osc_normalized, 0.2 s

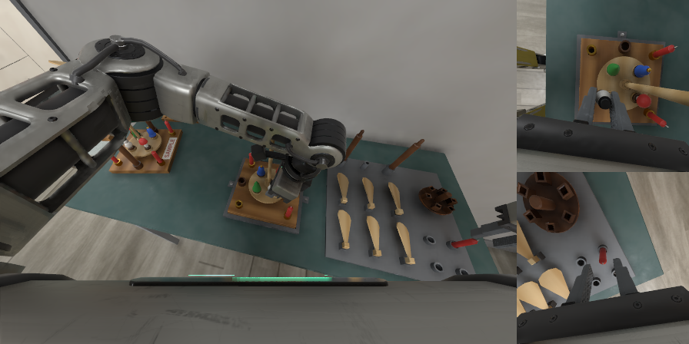R 202 -546 905, 0 0 -100, -50 -87 0, 34. L 318 -37 934, 12 31 -94, 92 -38 -1, 22. Base. Head 0 57. Camera 110 0 1331, 55 0 -84, 0 -100 0

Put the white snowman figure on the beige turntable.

[0.000, 0.000, 0.000, 0.000, 0.000, 0.000, 0.38, 0.078, -0.074, -0.137, 0.023, -0.005, -0.090, 1.00, 0.000, 0.000, 0.000, 0.000, 0.000]
